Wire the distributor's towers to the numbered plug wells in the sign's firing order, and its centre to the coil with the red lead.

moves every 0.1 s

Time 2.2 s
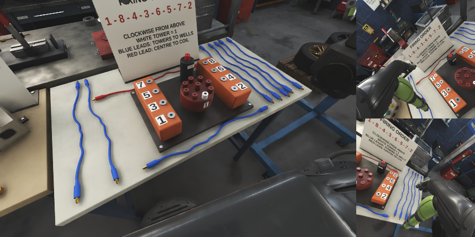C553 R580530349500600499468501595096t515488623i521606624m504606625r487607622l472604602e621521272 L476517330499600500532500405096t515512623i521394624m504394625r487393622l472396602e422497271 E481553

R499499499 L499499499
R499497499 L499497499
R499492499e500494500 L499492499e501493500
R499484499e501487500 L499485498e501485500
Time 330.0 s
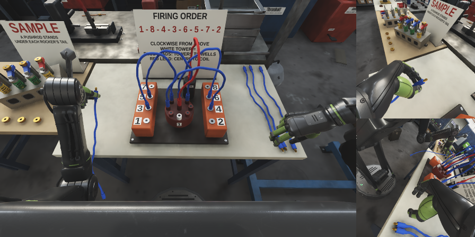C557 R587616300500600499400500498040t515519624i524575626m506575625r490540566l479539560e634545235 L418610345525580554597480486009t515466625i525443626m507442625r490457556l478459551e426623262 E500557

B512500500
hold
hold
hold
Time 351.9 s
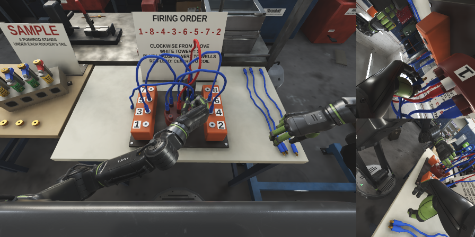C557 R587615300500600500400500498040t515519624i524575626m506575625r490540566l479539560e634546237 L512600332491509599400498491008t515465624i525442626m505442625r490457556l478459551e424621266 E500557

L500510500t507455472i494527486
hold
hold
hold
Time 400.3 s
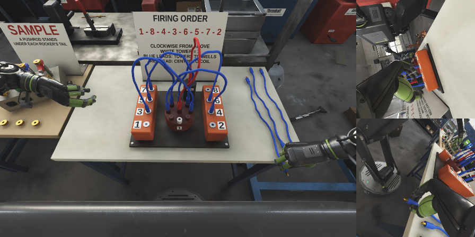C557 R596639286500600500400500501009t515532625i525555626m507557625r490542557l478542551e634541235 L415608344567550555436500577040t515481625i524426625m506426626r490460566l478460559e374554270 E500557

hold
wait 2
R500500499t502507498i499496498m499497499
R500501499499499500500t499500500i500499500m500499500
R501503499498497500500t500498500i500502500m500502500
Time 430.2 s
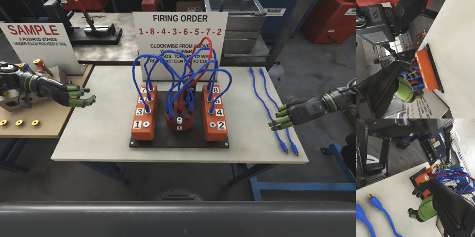C557 R593621319477595521408485465040t515520624i524575625m507575625r490540566l478540559e633556249 L415608344567550555436500577040t515481625i524426625m506426626r490460566l478460559e374554270 E500557

R520511474489510490500
R519511479489509491500
R516511484490508492500
R512513490492506493500
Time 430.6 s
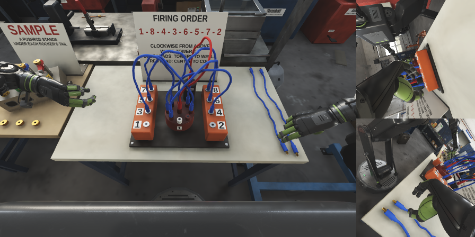C557 R603627308495600506402496482040t515520624i524575625m507575625r490540566l478540559e634553244 L415608344567550555436500577040t515481625i524426625m506426626r490460566l478460559e374554270 E500557

R508514494494505495500
R503509497496503497500
R501502498
hold
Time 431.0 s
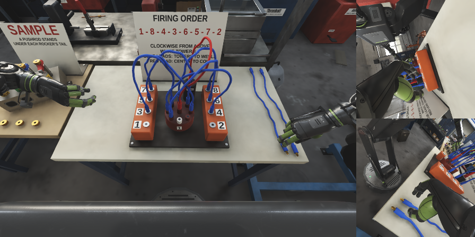C557 R605631306500600499401500487040t515520624i524575625m507575625r490540566l478540559e634554245 L415608344567550555436500577040t515481625i524426625m506426626r490460566l478460559e374554270 E500557

hold
hold
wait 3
R499499500
hold
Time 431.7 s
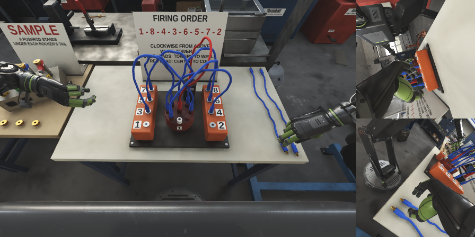C557 R605631306500600500401500486040t515520624i524575625m507575625r490540566l478540559e634554245 L415608344567550555436500577040t515481625i524426625m506426626r490460566l478460559e374554270 E500557

hold
hold
R499506499t500504500i500495500m500496500
R499513499
R499516499501501500500i500495500m500496500
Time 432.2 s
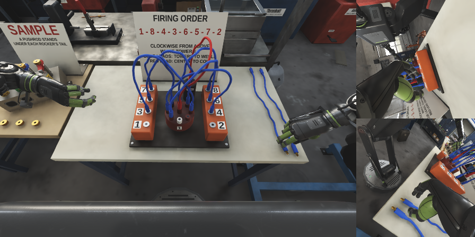C557 R605633307500600500401500486034t515522624i524571625m506572625r490540566l478540559e634555246 L415608344567550555436500577040t515481625i524426625m506426626r490460566l478460559e374554270 E500557

R499515499t500503500i500495500m500496500
R499511499t500503500i500495500m500496500
R499508498i500495500m500496500
Rt500503500i500494500m500496500
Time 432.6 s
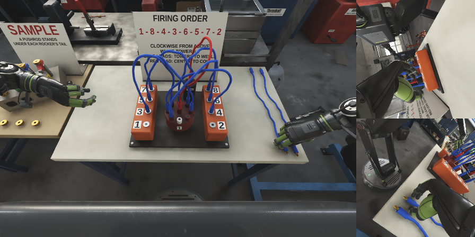C557 R604639306500600500401500487026t515525624i524565626m506567625r490540566l478540559e634557247 L415608344567550555436500577040t515481625i524426625m506426626r490460566l478460559e374554270 E500557

R500500499t500503500i500495500m500496500
Rt500503500i500494500m500496500
Rt500504500i500494499m500496500
Ri500494499m500496500
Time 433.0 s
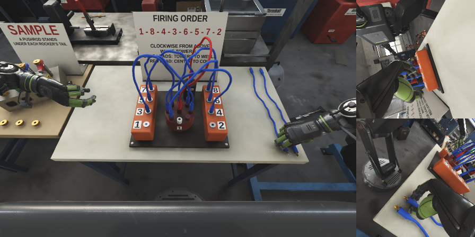C557 R604639306500600500401500487017t516528624i524559626m506563625r490540566l478540559e634557247 L415608344567550555436500577040t515481625i524426625m506426626r490460566l478460559e374554270 E500557

Rt499504500i500499500m500496500
Rt499499500m500496500
Rm500496500
Rm500496500
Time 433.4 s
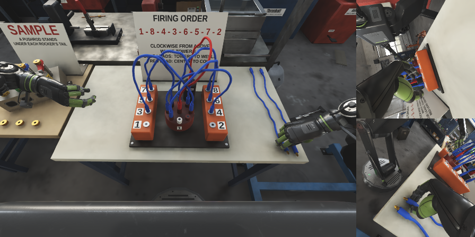C557 R604639306500600500401500487013t515529624i524558626m506558625r490540566l478540559e634557247 L415608344567550555436500577040t515481625i524426625m506426626r490460566l478460559e374554270 E500557

Rm500495500
Rm500495500
Rt501505499i500498499m500499499
Rt501510498i499495499m499498498r500500498l501500498
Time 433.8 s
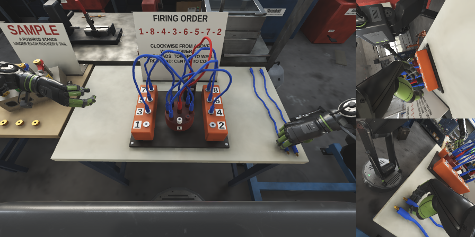C557 R604639306500600500401500487013t515528624i524557625m507555626r490540566l478540559e634557247 L415608344567550555436500577040t515481625i524426625m506426626r490460566l478460559e374554270 E500557

Rt501514497i499494498m499497497r500500497
Rt501512497m499495497l501500497
Ri499494498m500494497r500500497
Rr500500497l500500498
